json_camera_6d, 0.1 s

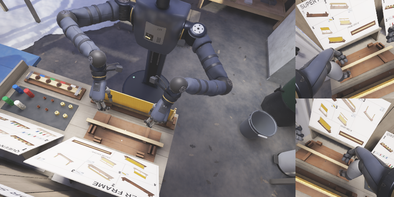R -190 25 819, 19 53 83, -29 84 -46, 31, tips 15 24 124, 23 69 125, 7 69 125, -10 40 66, -22 39 60. L 6 90 808, -39 34 86, 31 -83 46, 31, tips 15 -24 124, 23 -70 125, 6 -70 125, -10 -40 66, -21 -39 59. Base. Camera 938, 10 -46 -88
{"right": {"position": [-0.190, 0.025, 0.819], "rotation": [0.938, 0.151, -0.311, -0.289, 0.837, -0.464], "gripper": 0.031, "thumb": [0.015, 0.024, 0.124], "index": [0.023, 0.069, 0.125], "middle": [0.007, 0.069, 0.125], "ring": [-0.010, 0.040, 0.066], "little": [-0.022, 0.039, 0.060]}, "left": {"position": [0.006, 0.090, 0.808], "rotation": [-0.870, -0.442, -0.217, 0.307, -0.831, 0.464], "gripper": 0.031, "thumb": [0.015, -0.024, 0.124], "index": [0.023, -0.070, 0.125], "middle": [0.006, -0.070, 0.125], "ring": [-0.010, -0.040, 0.066], "little": [-0.021, -0.039, 0.059]}, "base": [0.000, 0.000, 0.000]}

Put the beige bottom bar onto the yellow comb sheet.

{"right": {"position": [-0.200, 0.084, 0.828], "rotation": [0.945, 0.222, -0.242, -0.306, 0.860, -0.408], "gripper": 0.031, "thumb": [0.015, 0.024, 0.124], "index": [0.023, 0.069, 0.125], "middle": [0.006, 0.069, 0.125], "ring": [-0.010, 0.041, 0.065], "little": [-0.021, 0.039, 0.060]}, "left": {"position": [-0.021, 0.144, 0.817], "rotation": [-0.909, -0.392, -0.139, 0.309, -0.859, 0.408], "gripper": 0.030, "thumb": [0.015, -0.024, 0.124], "index": [0.023, -0.069, 0.125], "middle": [0.006, -0.070, 0.125], "ring": [-0.010, -0.040, 0.066], "little": [-0.022, -0.039, 0.059]}, "base": [0.000, 0.000, 0.000]}
